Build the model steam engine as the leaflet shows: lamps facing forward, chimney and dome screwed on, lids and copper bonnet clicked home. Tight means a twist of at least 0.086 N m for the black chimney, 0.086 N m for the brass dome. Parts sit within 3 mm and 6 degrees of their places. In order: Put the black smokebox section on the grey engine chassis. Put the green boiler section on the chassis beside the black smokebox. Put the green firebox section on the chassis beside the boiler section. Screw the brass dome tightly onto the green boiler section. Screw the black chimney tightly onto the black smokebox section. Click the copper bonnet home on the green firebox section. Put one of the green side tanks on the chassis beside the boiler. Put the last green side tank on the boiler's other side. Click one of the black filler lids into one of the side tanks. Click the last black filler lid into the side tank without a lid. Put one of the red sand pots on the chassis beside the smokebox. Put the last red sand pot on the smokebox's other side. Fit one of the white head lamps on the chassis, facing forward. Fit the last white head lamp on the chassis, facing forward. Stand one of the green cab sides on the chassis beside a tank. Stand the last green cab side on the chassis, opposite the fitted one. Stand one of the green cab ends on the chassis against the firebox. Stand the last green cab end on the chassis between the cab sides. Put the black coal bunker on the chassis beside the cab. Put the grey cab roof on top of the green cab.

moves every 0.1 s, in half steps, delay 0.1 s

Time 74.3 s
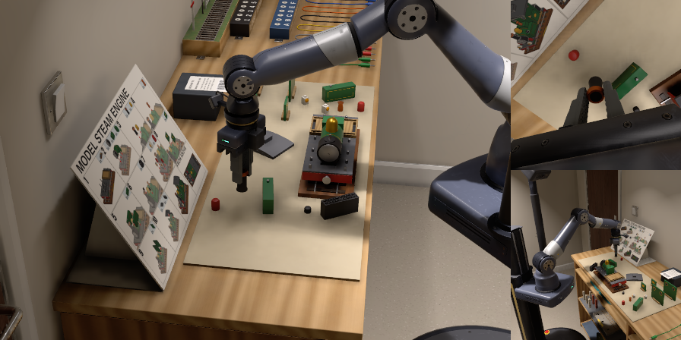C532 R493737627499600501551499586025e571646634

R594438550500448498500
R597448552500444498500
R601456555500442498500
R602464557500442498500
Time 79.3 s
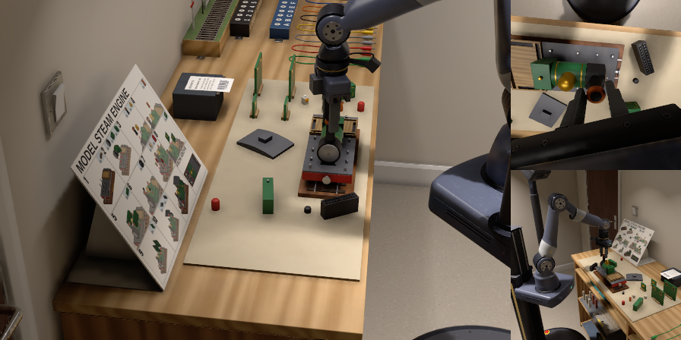C532 R538724652502600499528499404032e608620645

R502500502500422500500
R502498502498402502500
R502498500498392502500
R502498500500390500500
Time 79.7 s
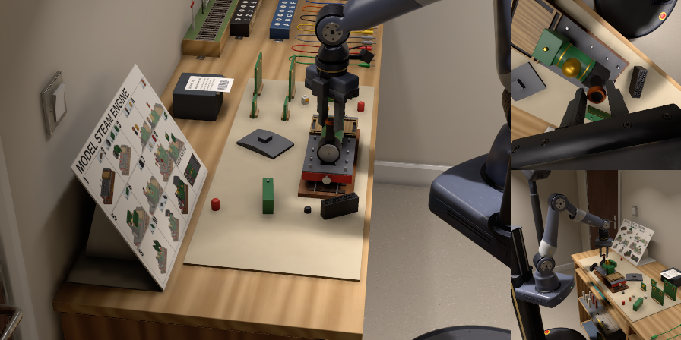C532 R538724652502600500583499445032e608620645

R502500502500390500500
R502500502498390500500
R502498502498388500500
R502498500500390500500
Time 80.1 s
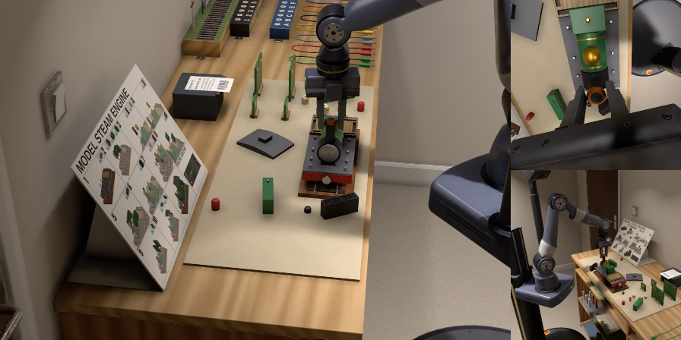C532 R538724652502600501599498514032e608620644

R502498500500390502500
R502498502498392502500
R502500502500394500500
R502500502500390500500
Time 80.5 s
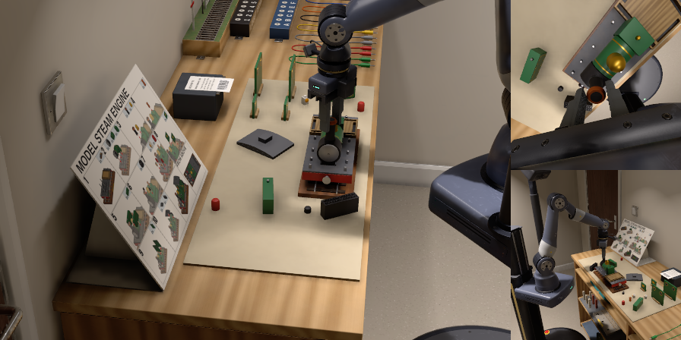C532 R538724652500600502557498582032e609620644

R502500500500390500500
R502498500500388500500
R502498500500390500500
R502498502500390500500
